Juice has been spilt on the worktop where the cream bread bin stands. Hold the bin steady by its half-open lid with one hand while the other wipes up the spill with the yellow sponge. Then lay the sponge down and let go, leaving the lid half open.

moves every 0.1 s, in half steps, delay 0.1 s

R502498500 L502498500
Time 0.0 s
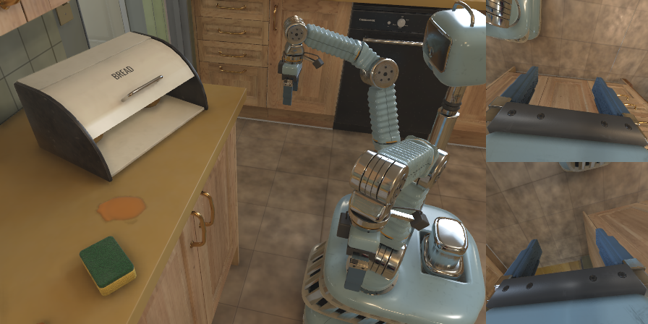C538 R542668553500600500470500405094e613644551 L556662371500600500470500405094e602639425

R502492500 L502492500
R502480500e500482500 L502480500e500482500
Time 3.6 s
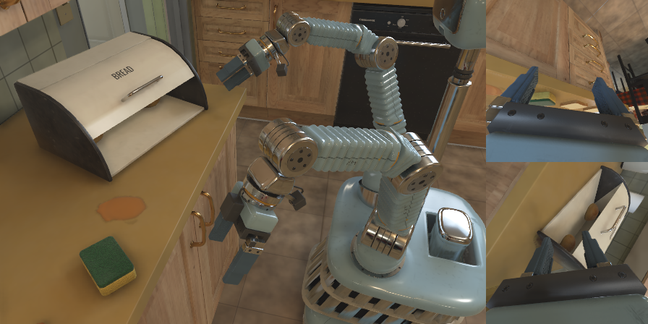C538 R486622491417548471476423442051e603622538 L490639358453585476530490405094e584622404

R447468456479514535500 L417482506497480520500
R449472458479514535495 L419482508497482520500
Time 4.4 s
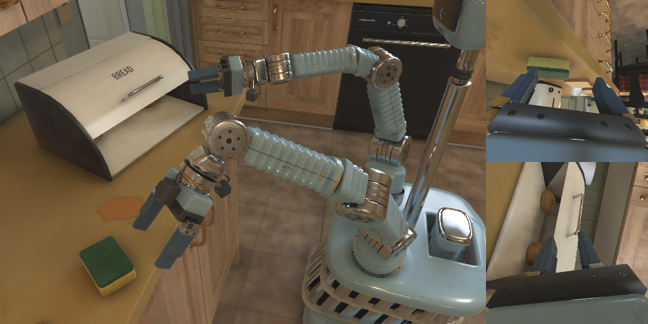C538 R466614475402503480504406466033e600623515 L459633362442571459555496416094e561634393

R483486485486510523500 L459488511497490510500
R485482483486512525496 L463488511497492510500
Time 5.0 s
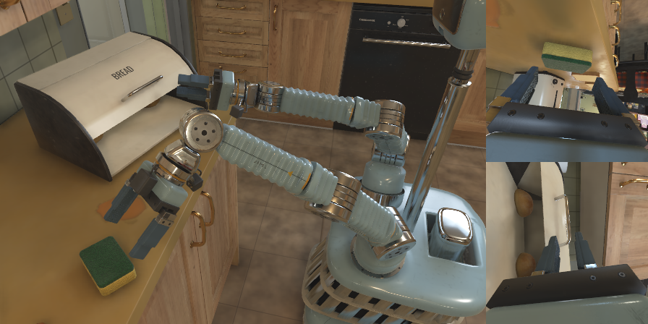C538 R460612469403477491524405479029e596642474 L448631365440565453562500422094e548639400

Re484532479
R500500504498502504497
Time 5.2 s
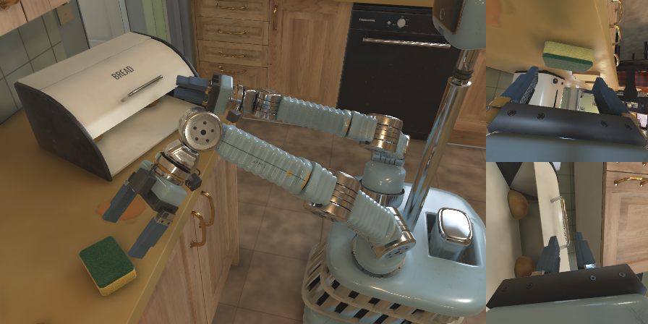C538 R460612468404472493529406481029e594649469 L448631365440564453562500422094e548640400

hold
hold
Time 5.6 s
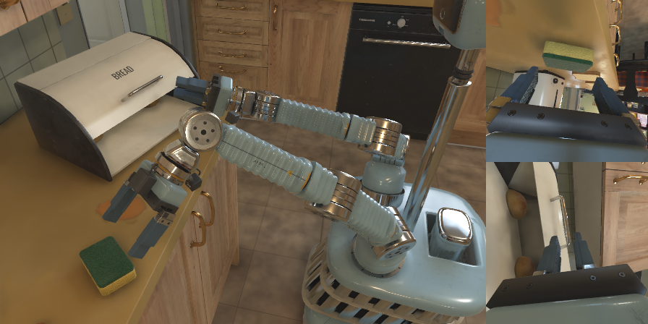C538 R460612468404471494529406482026e593650468 L448631365440564453562500422094e548639400

hold
R502496502
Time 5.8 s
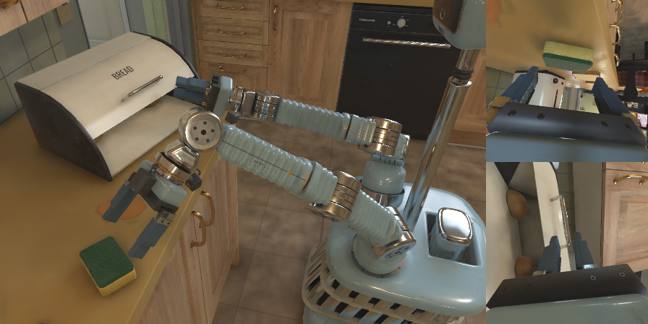C538 R459612468404471494529406482026e593650468 L448631365440564453562500422094e548639400

R504494502 L504494502
L504492502
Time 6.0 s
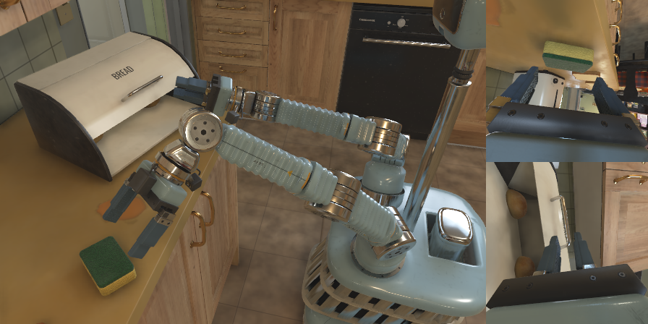C538 R459612468404471494529406482026e593650468 L448631365440564453562500422094e548639400

R506494502
L504494500
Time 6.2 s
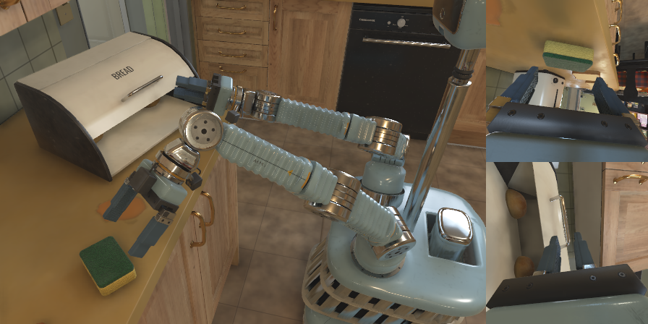C538 R460612469404471494529406482026e593650468 L448631365440564453562500422094e548639400

L504496500
hold
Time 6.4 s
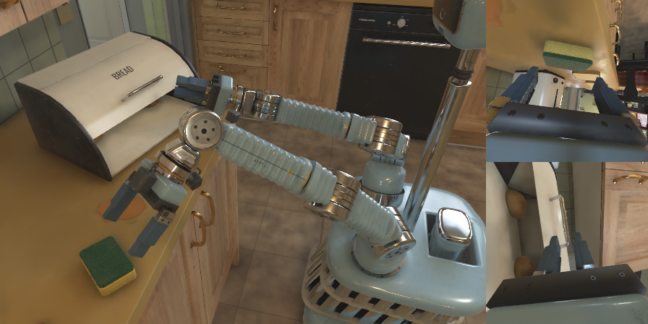C538 R460612469404471494529406482026e593650468 L448631365440564453562500422094e548639400

R498496500 L500500500
R480492497 L492510497500498500500
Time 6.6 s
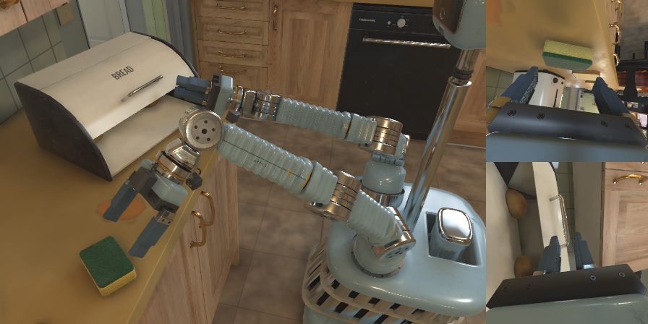C538 R460612469404471494529406482026e593650468 L448631365440564453562500422094e548639400

R462488493500502500500 L484524493500496500500
R451484490 L479530488
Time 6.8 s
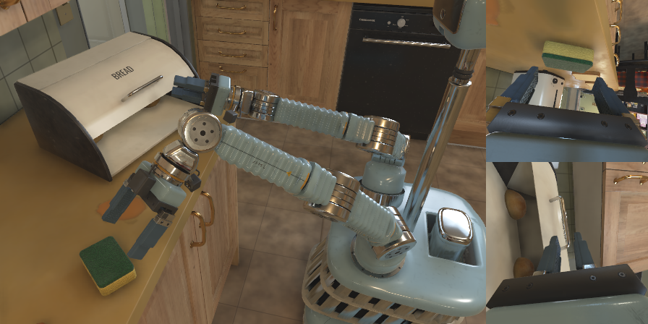C538 R457611468404471494529406482026e592650469 L447632364440564452563500422094e547640400

R451482490 L481530485
R456482493 L483528485
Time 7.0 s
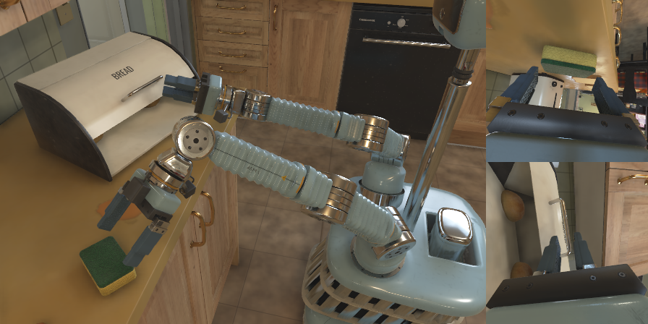C538 R452610467404472495529406481026e586651472 L444636363441564452563500423094e546641399

R462484497500500500500 L485528487
R466486497 L485528487
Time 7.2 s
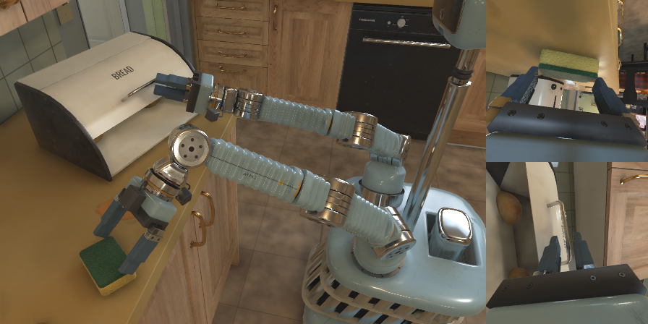C538 R447609466404472495529406481026e580652477 L442639361441564452563500423094e546642398

R474488502 L487522489
R486490501 L492512493
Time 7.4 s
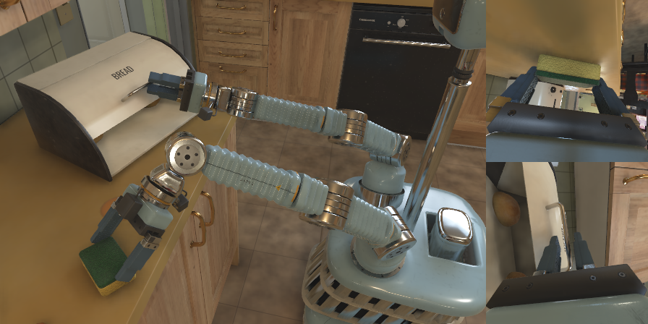C538 R443608466404472495528406481026e575652481 L441642360441564452563500423094e545643397

hold
hold
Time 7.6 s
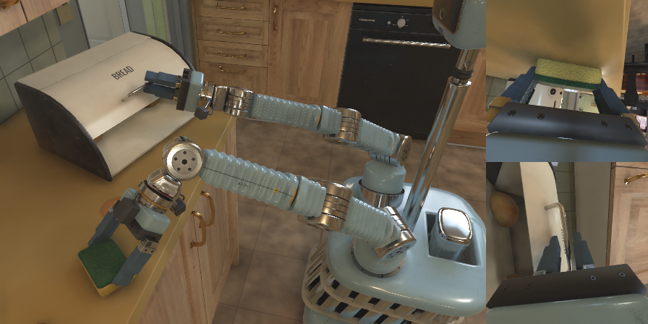C538 R442607466404472495529406481026e572653485 L440643359441564452563500423094e544644397

L502496500500500500490
L502496500500500500490
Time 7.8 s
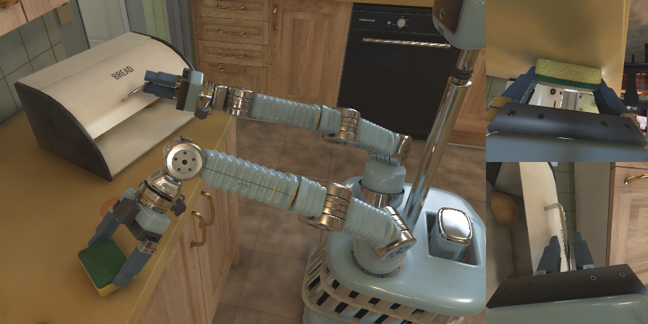C538 R442607466404472495529406481026e571653485 L440643359441564452563500423094e544644397

L502498500500500500490
L502498500500500500490
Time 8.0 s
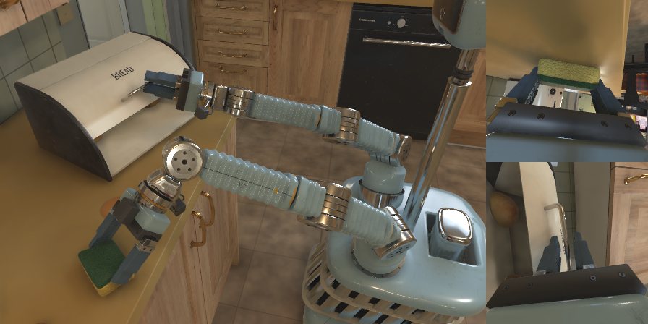C538 R442607466404472495529406481026e571653485 L440643359441564452563500423080e544644397

hold
hold
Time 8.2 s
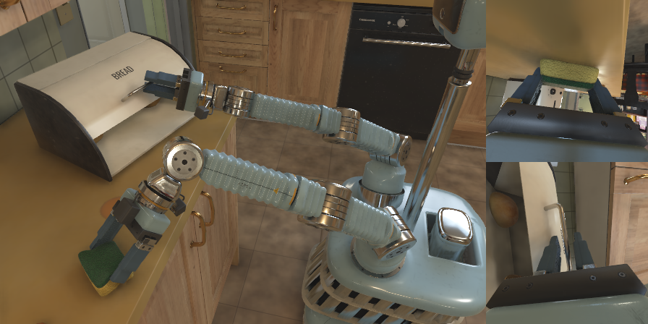C538 R442607466404472495529406481026e571653485 L440643359441564452563500423077e544644397

R504496502500500500474
hold
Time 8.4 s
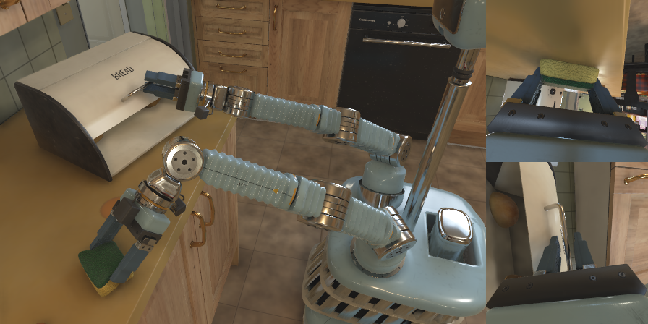C538 R442607466404472495529406481026e571653485 L440643359441564452563500423076e544644397

hold
hold
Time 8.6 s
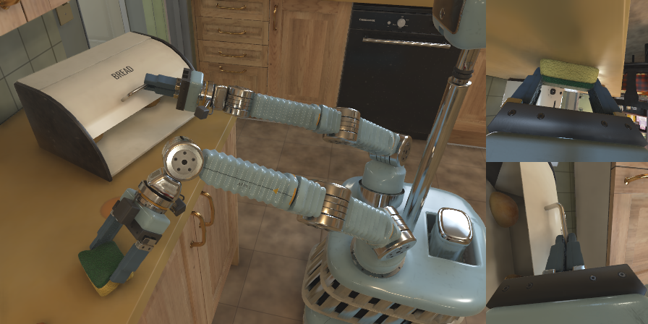C538 R442607466404472495529406482008e571653485 L440643359441564452563500423076e544644397

R504496502500500500500
hold
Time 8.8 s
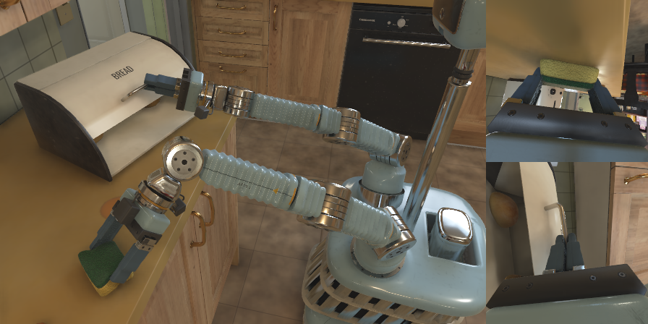C538 R442607466404472495529406482008e571653485 L440643359441564452563500423076e544644397

hold
L508488507
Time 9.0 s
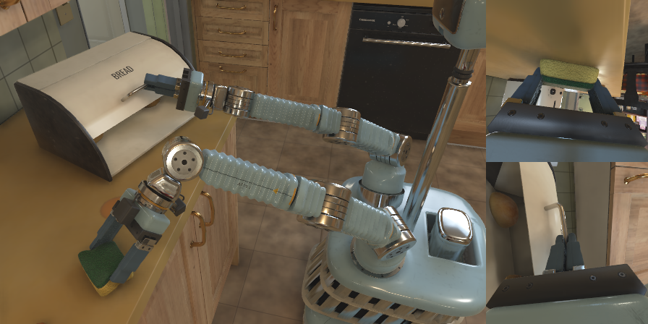C538 R442607466404472495529406482008e571653485 L440643359441564452563500423076e544644397

L513472513
L510464529500508500500
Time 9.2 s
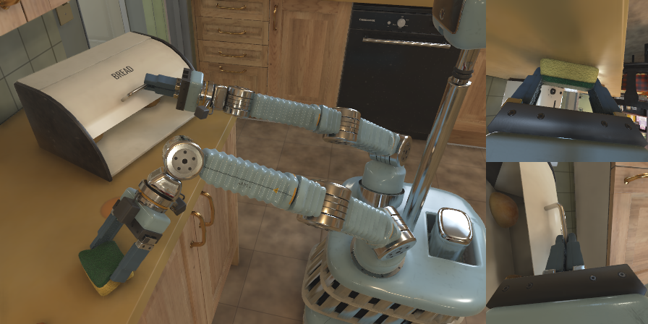C538 R442607466404472495529406482008e571653485 L440642360441565452563500423076e544644397

L501466546500518500500
L490478557500528500500
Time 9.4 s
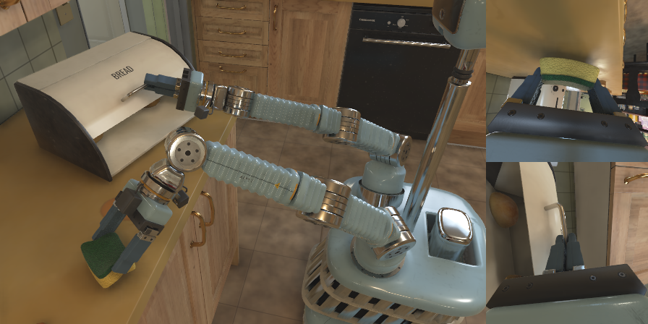C538 R442607466404472495529406482008e571653485 L441639363439565454561500421076e544643399

L481488563500536500500
L477496563500540500500e497508492
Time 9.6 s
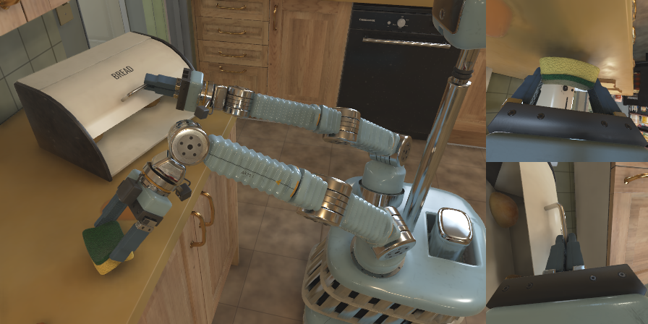C538 R442607466404472495529406482008e571653485 L439637368435565460552500415076e544643400

L477498563500538500500e490512495
L480498555502534500500e486512499
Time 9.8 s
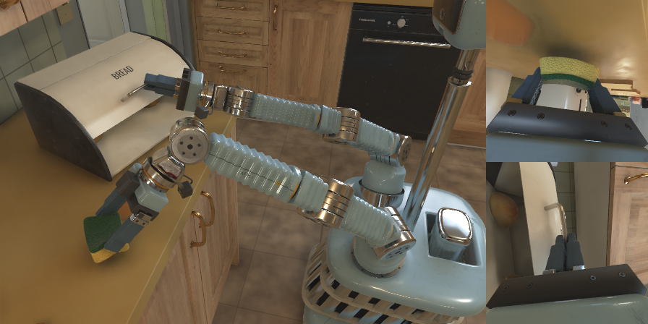C538 R442607466404472495529406482008e571653485 L437637375430565469540500408076e545643399

L485496541502526500500e486510505
L492498525500516500500e490508503
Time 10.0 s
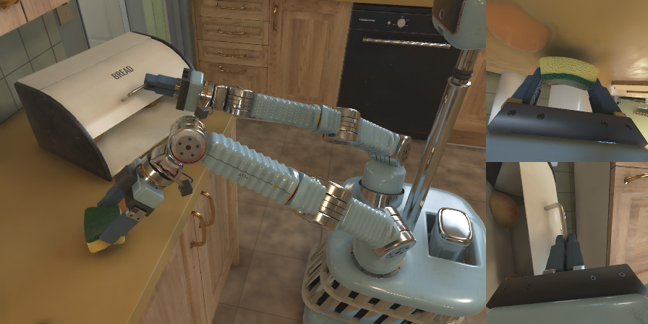C538 R442607466404472495529406482008e571653485 L435637380428565478530500405076e544644399

hold
hold
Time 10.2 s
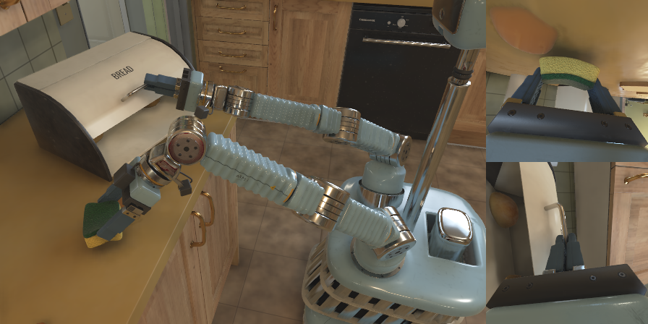C538 R442607466404472495529406482008e571653485 L434638382427565481526500403076e543644399

hold
hold
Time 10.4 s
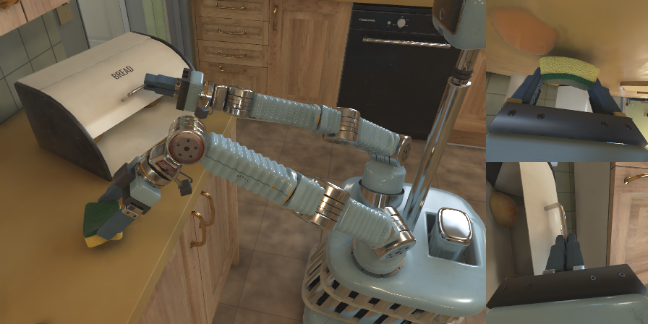C538 R442607466404472495529406482008e571653485 L434638382427565481526500403076e543644399

L504498502
L502506506
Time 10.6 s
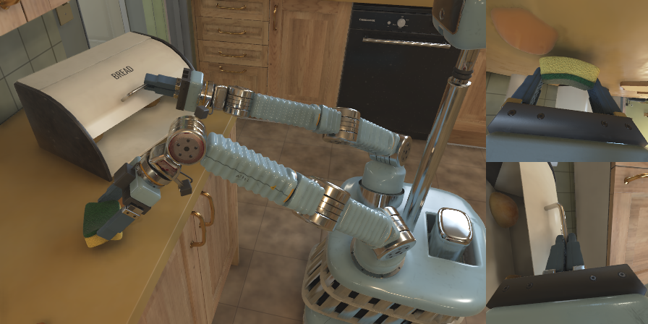C538 R442607466404472495529406482008e571653485 L434638382427565481526500403076e543644399

L501516512
L499524516
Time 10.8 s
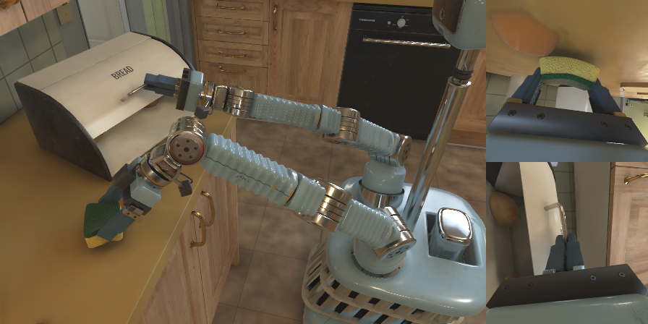C538 R442607466404472495529406482008e571653485 L433639382427565481526500403076e543644399

L501526518
L496518532
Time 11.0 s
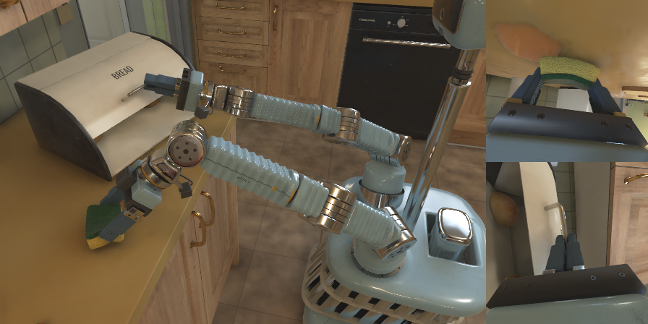C538 R442607466404472495529406482008e571653485 L433642384427565480526500403076e545643396

L490506549
L485502563
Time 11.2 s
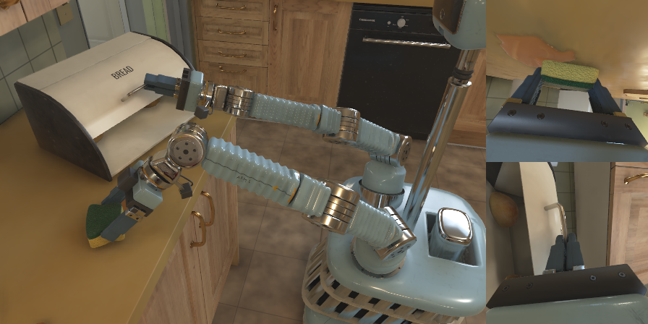C538 R442607466404472495529406482008e571653485 L433643387426565480526500403076e547643395

L485500565
L489500565
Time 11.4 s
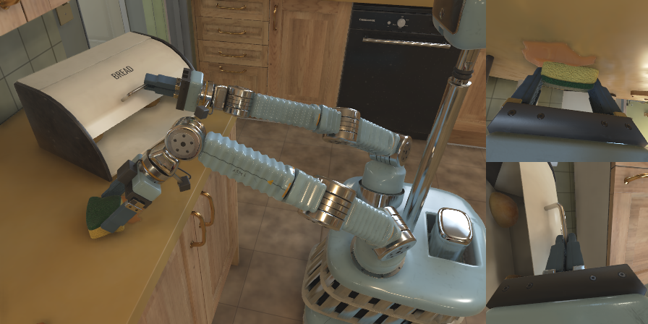C538 R442607466404472495529406482008e571653485 L431644393427565480526500403076e545643398

L497500564
L520498554
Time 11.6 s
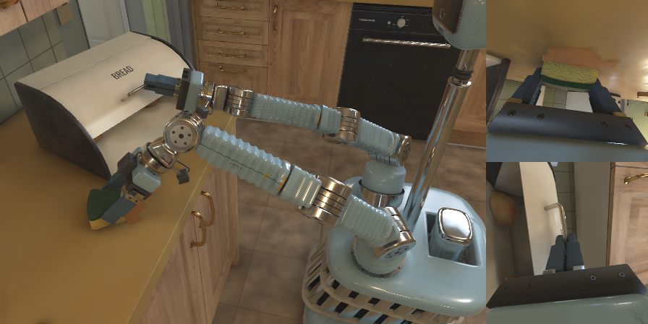C538 R442607466404472495529406482008e571653485 L430644399427565480526500403076e544643401

L543498537
R504498500 L561498523
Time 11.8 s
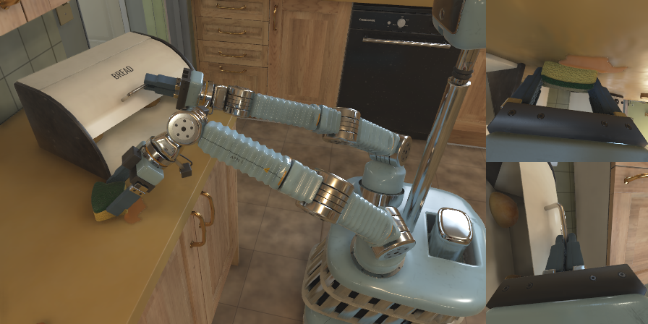C538 R442607466404472495529406482008e571653485 L432644403426565480526500403076e545641402

L561500511e562468473
L551498488e550478476
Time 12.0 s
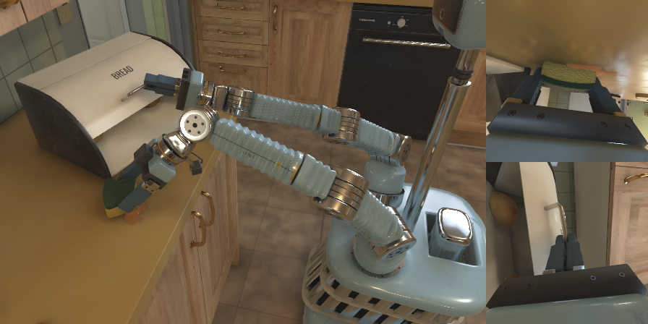C538 R442607466404472495529406482008e571654485 L438644405426564480526500403076e551637399

L535498460
L524498442
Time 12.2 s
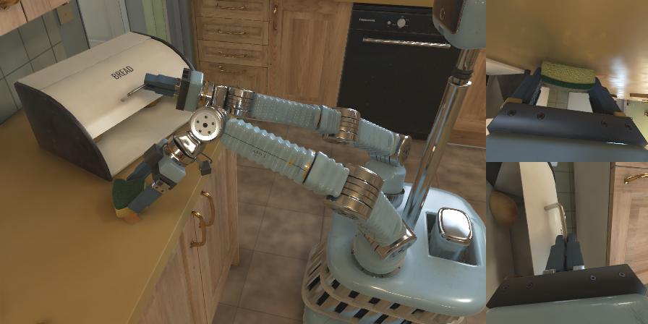C538 R442607466404472495529406482008e571654485 L442644404426565481526500403076e557635397

L521498435
R504498502 L517496435
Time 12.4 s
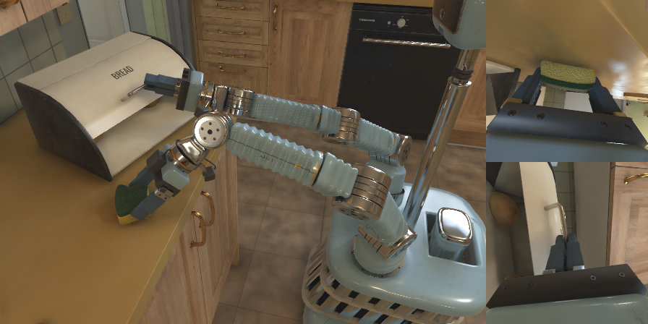C538 R442607466404472495529406482008e571654485 L444644398426565481525500403076e561633395

L513488437
L501474436
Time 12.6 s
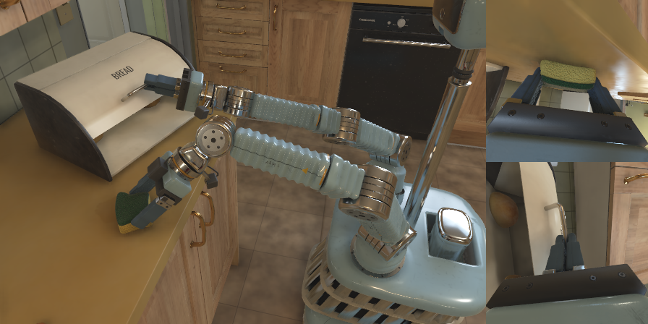C538 R442607466404472495529406482008e571654485 L446643392426565481525500403076e563633394

L492462439
L484470439
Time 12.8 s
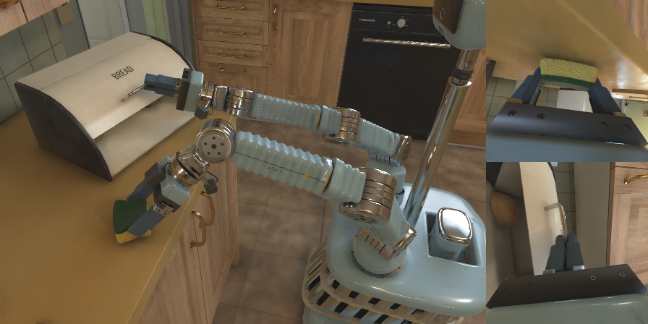C538 R442607466404472495529406482008e571654485 L445641385427565481525500403076e563633393

L484484439
L486502445
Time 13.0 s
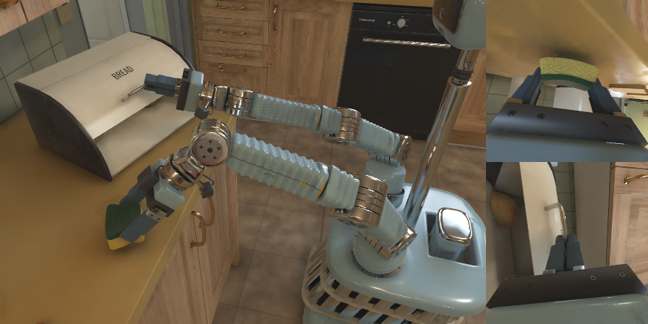C538 R442607466404472495529406482008e571653485 L444639379427566481525500403076e559636392

L491512461
R504496502 L496518476
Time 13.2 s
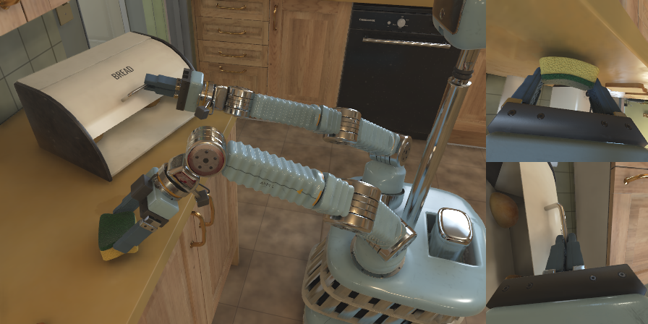C538 R442607466404472495529406482008e571653485 L442640374427565481525500403076e556638391

L499520488
hold
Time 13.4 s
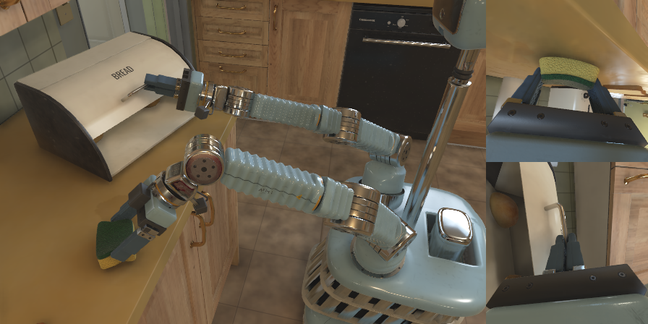C538 R442607466404472495529406482008e571653485 L442642372427565481525500403076e556639390

L502504498500500500500
hold
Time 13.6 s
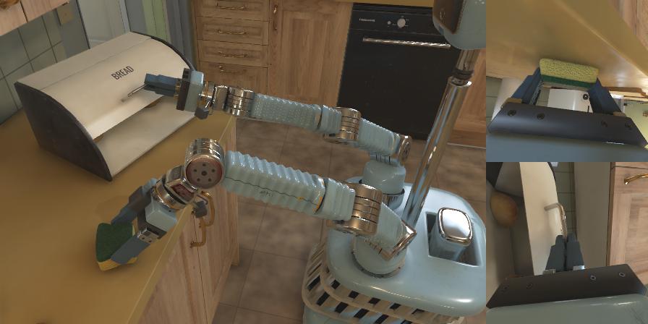C538 R442607466404472495529406482008e571653485 L442643372427565481525500403076e557639389

hold
hold
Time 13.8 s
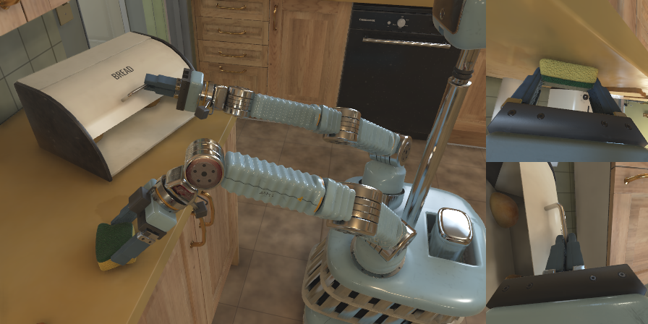C538 R442607466404472495529406482008e571653485 L442643372427565481525500403076e557639389

L502498500500500500518
hold
